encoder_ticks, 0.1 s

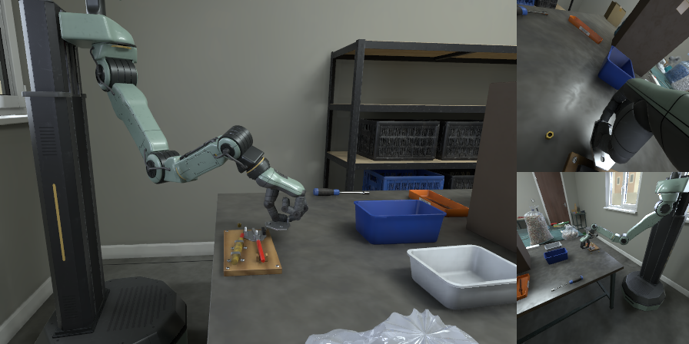R joints 54 38 77 26 -82 -37, 577 -505 43, 8 -2 -100, 97 -22 8, 0, tips 22 46 128, 25 64 131, 8 54 76, -13 51 67. Torso joints 484. Base. Camera 316 -1266 361, 22 95 -22, 97 -22 1
2665,2483,2921,2348,1115,1624,0,22,46,128,25,64,131,8,54,76,-13,51,67,484,0,0,2048

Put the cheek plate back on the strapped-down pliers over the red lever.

2696,2446,3002,2357,1062,1625,0,24,57,122,27,53,124,8,54,76,-13,51,67,484,0,0,2048
